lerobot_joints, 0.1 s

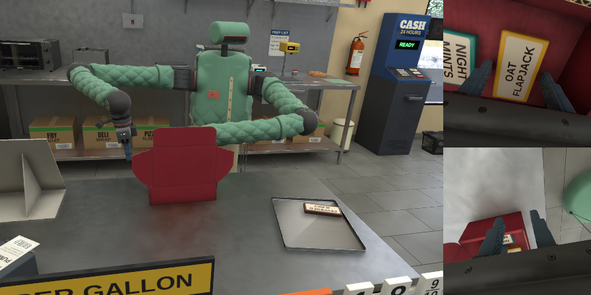R joints 100 56 -100 98 102 -84 -64, 802 -342 935, -4 13 -99, -97 -26 0, 40. L joints 85 17 -90 85 85 -88 84, 824 -94 824, 0 0 -100, -26 96 0, 74. Torso joints 558. Base. Camera 1923 1 1445, -93 1 -38, -2 100 6
{"right_j1.pos": 100.4, "right_j2.pos": 55.9, "right_j3.pos": -99.5, "right_j4.pos": 98.0, "right_j5.pos": 102.3, "right_j6.pos": -84.4, "right_j7.pos": -63.7, "right_grip.pos": 36, "left_j1.pos": 84.9, "left_j2.pos": 16.6, "left_j3.pos": -89.9, "left_j4.pos": 85.3, "left_j5.pos": 84.6, "left_j6.pos": -87.7, "left_j7.pos": 84.1, "left_grip.pos": 67, "t1.pos": 558.3, "forward.pos": 0.0, "left.pos": 0.0, "turn_left.pos": 0.0}

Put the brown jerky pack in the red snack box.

{"right_j1.pos": 100.3, "right_j2.pos": 55.9, "right_j3.pos": -99.6, "right_j4.pos": 98.1, "right_j5.pos": 102.2, "right_j6.pos": -84.3, "right_j7.pos": -63.7, "right_grip.pos": 36, "left_j1.pos": 86.7, "left_j2.pos": 16.7, "left_j3.pos": -88.5, "left_j4.pos": 85.8, "left_j5.pos": 86.2, "left_j6.pos": -89.8, "left_j7.pos": 84.3, "left_grip.pos": 67, "t1.pos": 560.7, "forward.pos": 0.0, "left.pos": 0.0, "turn_left.pos": 0.0}
